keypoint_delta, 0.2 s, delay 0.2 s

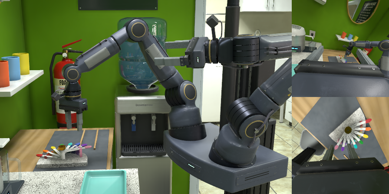R -293 435 1280, 0 100 0, -88 0 48, 44. L 53 100 953, -94 7 33, 30 -29 91, 110. Base. Camera 600, 0 24 97, 100 0 0

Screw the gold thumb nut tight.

R505500501501499501501500501 L500500500 B500500500
